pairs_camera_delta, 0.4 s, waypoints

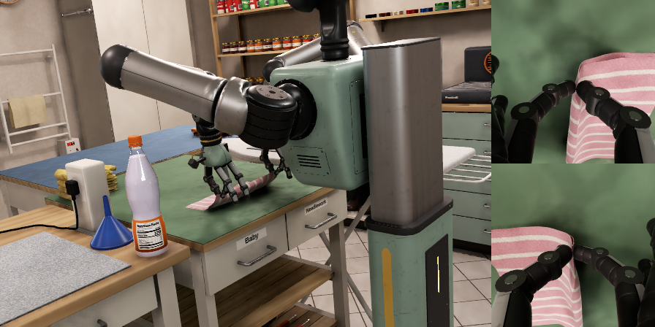R 92 22 1677, 5 98 18, 73 9 -68, 0, tips 0 -10 144, 23 78 145, 0 7 144, -23 78 145. L -70 82 1503, 16 94 30, -73 -9 68, 0, tips 0 13 146, 23 -78 145, 0 -4 148, -23 -78 145. Base. Camera 1347, -10 -97 -24

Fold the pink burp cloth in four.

R: position x=+23 y=+26 z=-14 thumb thumb_x=+0 thumb_y=+9 thumb_z=-4 index index_x=+0 index_y=+0 index_z=+0 middle middle_x=+0 middle_y=-11 middle_z=-5 ring ring_x=+0 ring_y=+0 ring_z=+0 | L: position x=+23 y=+26 z=-14 rotation rx=-0.1 ry=+0.1 rz=-0.1 thumb thumb_x=+0 thumb_y=-14 thumb_z=-6 index index_x=+0 index_y=+0 index_z=+0 middle middle_x=+0 middle_y=+20 middle_z=-11 ring ring_x=+0 ring_y=+0 ring_z=+0 | base forward=+0 left=+0 turn_left=+0.0
